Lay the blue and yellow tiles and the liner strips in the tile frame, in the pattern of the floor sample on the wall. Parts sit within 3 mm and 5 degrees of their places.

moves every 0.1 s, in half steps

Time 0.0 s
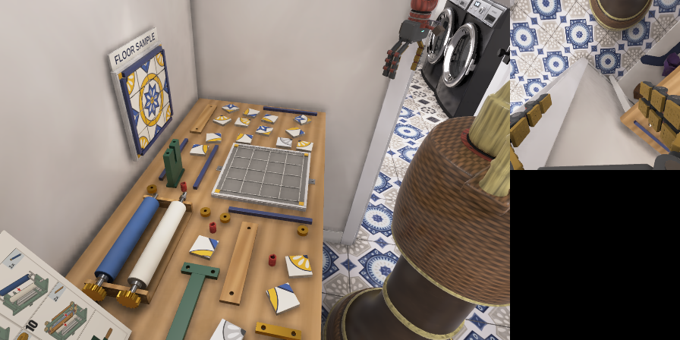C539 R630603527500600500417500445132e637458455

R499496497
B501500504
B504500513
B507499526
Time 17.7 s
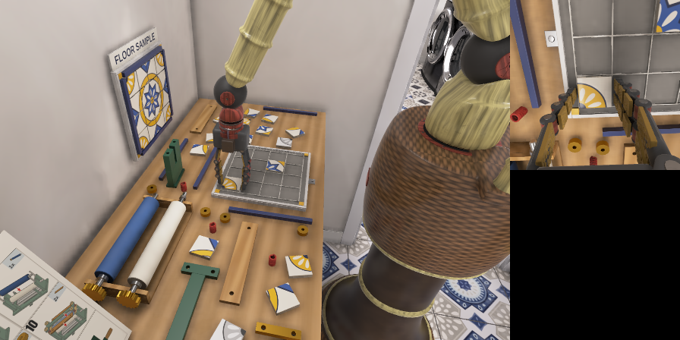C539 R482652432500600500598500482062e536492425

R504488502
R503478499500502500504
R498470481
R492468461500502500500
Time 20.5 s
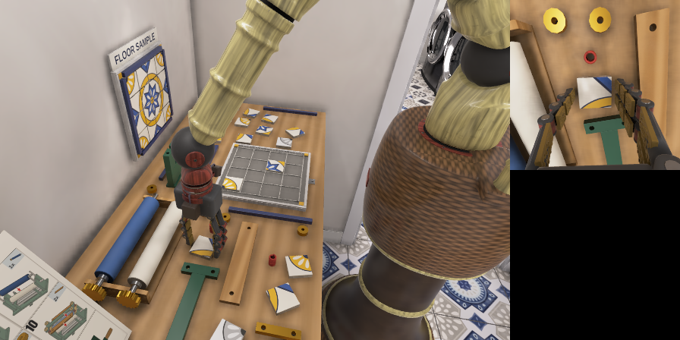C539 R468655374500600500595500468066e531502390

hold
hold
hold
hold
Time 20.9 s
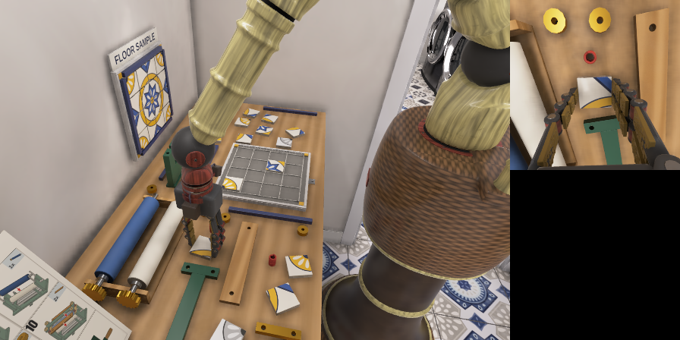C539 R468654374500600500595500468055e531502390

hold
hold
R502494501
R502486501
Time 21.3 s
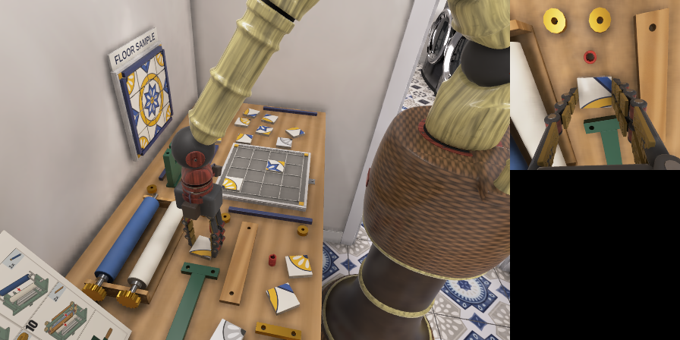C539 R468654374500600500595500468054e531502390

R504474502
R507454508500504500500
R517438517500510500500
R534430540500520500500
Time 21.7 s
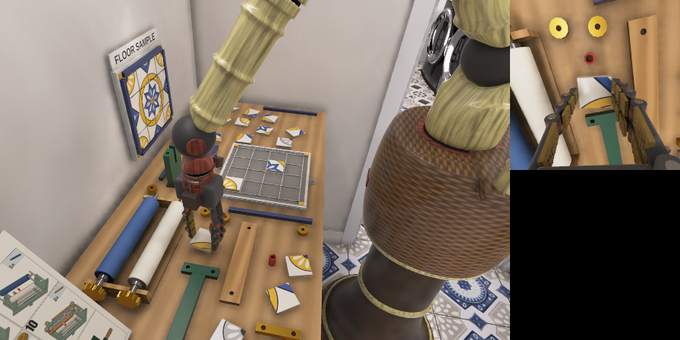C539 R469648375500600500594500466054e534495392

R553434562500532500500
R568448580500542500500
R573462589501546498500
R576476593501548498500
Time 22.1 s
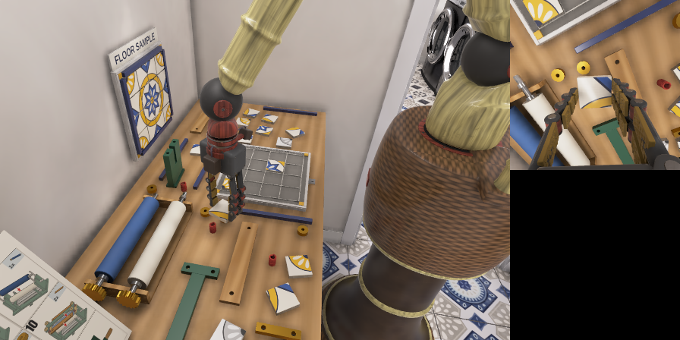C539 R482636391499600500580501440054e544482401

R578486594501550498500
R580494594501550498500
R580498594501550498500
R578502594503550499500
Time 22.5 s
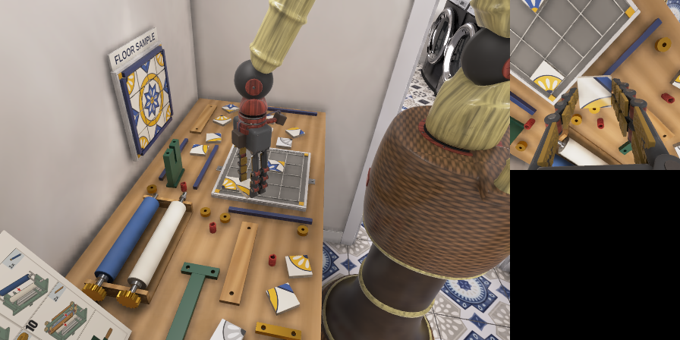C539 R498634411499600499554500416054e551475412

R578508594503550499500
R578510594501550498500
R578514594501548498500
R578518594503548499500
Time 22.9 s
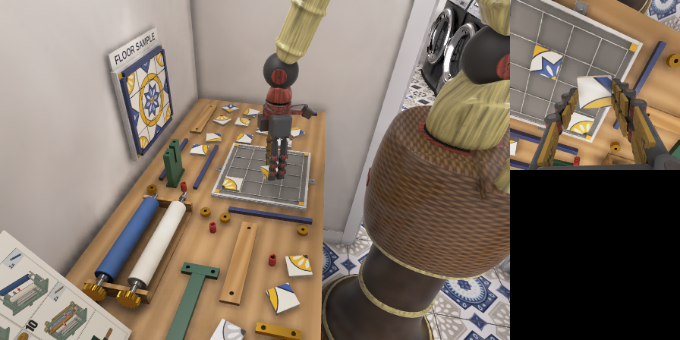C539 R511637428499600499524499403054e557473424

R577524591503548499500
R569528583501544498500
R559530572501538498500
R543528551503526499500
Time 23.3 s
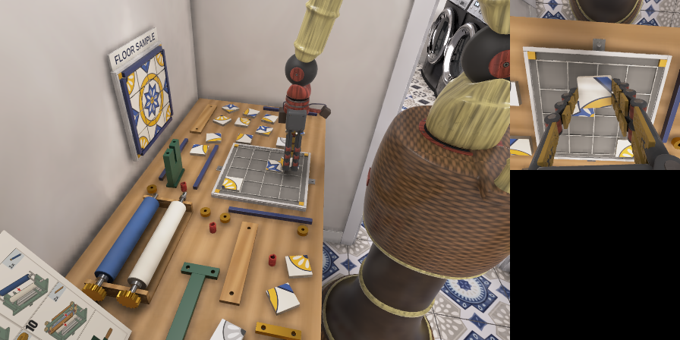C539 R527643448500600499488499401054e559475437

R526524530503516499500
R512514512
hold
hold
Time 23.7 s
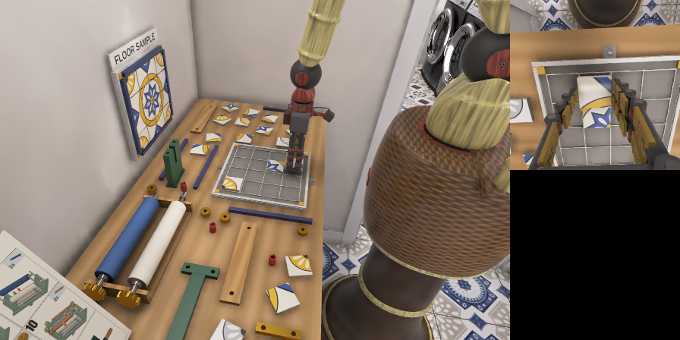C539 R531647452500600500481500402054e558478440

hold
R503510499
R504522500
R504524500
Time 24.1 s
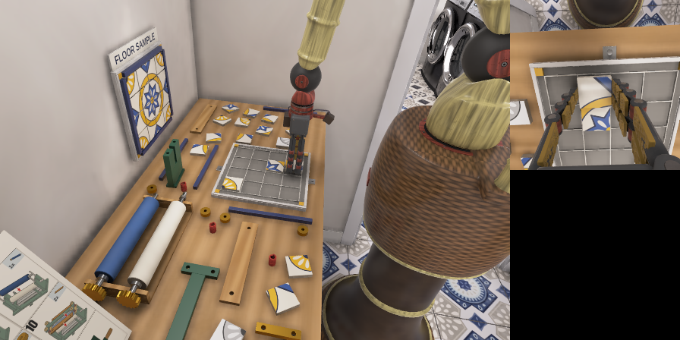C539 R531649452501600500481500402054e557480441

R502514501499500502510
R502504501499500502508
hold
hold
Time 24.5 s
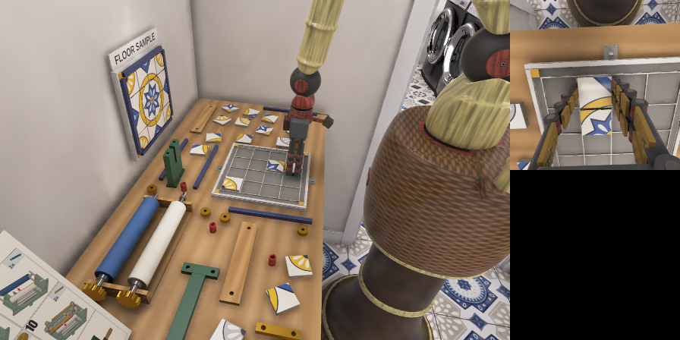C539 R531652452500600500481500402059e556481442

hold
R502498501
hold
hold
hold
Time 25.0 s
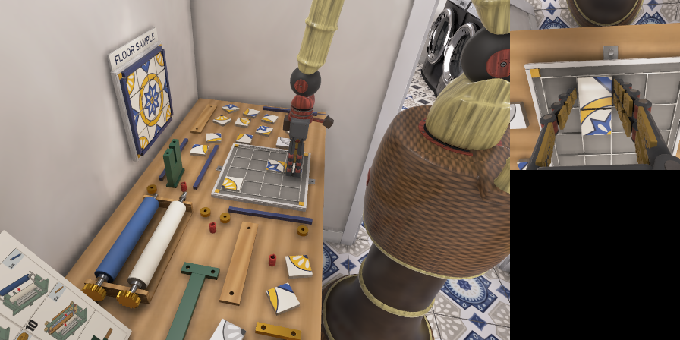C539 R531652452500600500481500402062e556482442

R503488499
R503480504500500500504
R505474522500494500500
R508474544500486500500
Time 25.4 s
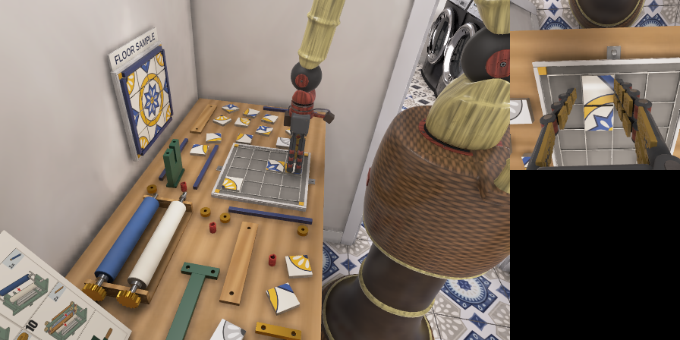C539 R531648455500600500484500401062e558479442

R510478573500476500500
R513484594500468500500
R516490607500464500500
R517492610500464500500
